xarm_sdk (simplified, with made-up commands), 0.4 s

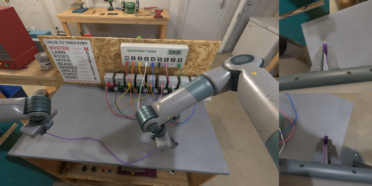R 405 -129 90, 10 -49 -87, -98 -19 0, 12. L 415 502 106, 10 49 -87, 98 -21 0, 13. Base. Head 4 44. Camera 136 9 671, 71 5 -70, 7 -100 0
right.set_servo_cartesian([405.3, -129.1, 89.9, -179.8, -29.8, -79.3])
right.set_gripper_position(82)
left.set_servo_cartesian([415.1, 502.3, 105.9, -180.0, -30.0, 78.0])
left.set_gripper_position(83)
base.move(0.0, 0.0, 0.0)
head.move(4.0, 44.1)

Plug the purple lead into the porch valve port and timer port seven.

right.set_servo_cartesian([461.4, -154.6, 114.2, -180.1, -29.8, -64.1])
right.set_gripper_position(3)
left.set_servo_cartesian([464.3, 399.1, 134.4, -179.9, -30.0, 64.7])
left.set_gripper_position(0)
head.move(3.9, 44.1)
